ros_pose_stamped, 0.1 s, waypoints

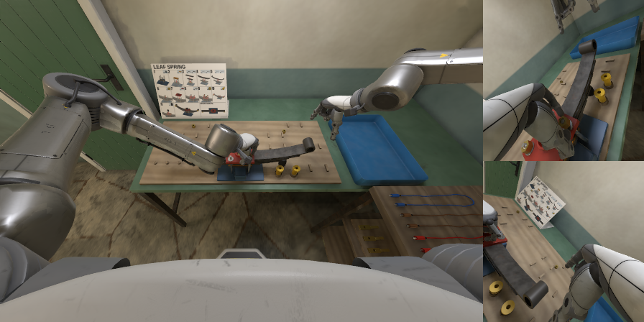R 570 -297 277, 0 0 -100, 94 34 0, 69, tips 9 -7 133, 16 109 135, 7 47 81, -11 43 71. L 521 -35 152, 1 -6 -100, -81 58 -4, 16, tips 16 -28 122, 17 -74 124, 7 -47 80, -11 -43 71. Base. Head 0 55. Camera 128 -2 691, 57 0 -82, 0 -100 0
right_pose: {position: {x: 0.5697, y: -0.2969, z: 0.2770}, orientation: {x: 0.574, y: 0.819, z: 0.002, w: 0.001}}
right_gripper: {position: 0.0687}
right_thumb: {thumb_x: 0.0092, thumb_y: -0.0068, thumb_z: 0.1335}
right_index: {index_x: 0.0158, index_y: 0.1090, index_z: 0.1352}
right_middle: {middle_x: 0.0071, middle_y: 0.0472, middle_z: 0.0805}
right_ring: {ring_x: -0.0106, ring_y: 0.0434, ring_z: 0.0711}
left_pose: {position: {x: 0.5213, y: -0.0355, z: 0.1524}, orientation: {x: 0.458, y: -0.889, z: 0.029, w: 0.007}}
left_gripper: {position: 0.0160}
left_thumb: {thumb_x: 0.0160, thumb_y: -0.0280, thumb_z: 0.1220}
left_index: {index_x: 0.0174, index_y: -0.0737, index_z: 0.1237}
left_middle: {middle_x: 0.0069, middle_y: -0.0469, middle_z: 0.0798}
left_ring: {ring_x: -0.0106, ring_y: -0.0435, ring_z: 0.0709}
base: {forward: 0.0000, left: 0.0000, turn_left: 0.000}
head: {pan: -0.002, tilt: 0.959}

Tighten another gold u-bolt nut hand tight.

right_pose: {position: {x: 0.5697, y: -0.2966, z: 0.2768}, orientation: {x: 0.574, y: 0.819, z: 0.001, w: 0.002}}
right_gripper: {position: 0.0693}
right_thumb: {thumb_x: 0.0094, thumb_y: -0.0069, thumb_z: 0.1335}
right_middle: {middle_x: 0.0071, middle_y: 0.0472, middle_z: 0.0806}
right_ring: {ring_x: -0.0106, ring_y: 0.0430, ring_z: 0.0712}
left_pose: {position: {x: 0.5253, y: -0.0315, z: 0.1524}, orientation: {x: 0.454, y: -0.891, z: 0.016, w: -0.009}}
left_gripper: {position: 0.0164}
left_thumb: {thumb_x: 0.0159, thumb_y: -0.0276, thumb_z: 0.1220}
left_index: {index_x: 0.0173, index_y: -0.0739, index_z: 0.1236}
left_middle: {middle_x: 0.0069, middle_y: -0.0469, middle_z: 0.0800}
left_ring: {ring_x: -0.0106, ring_y: -0.0442, ring_z: 0.0705}
head: {pan: -0.006, tilt: 0.958}
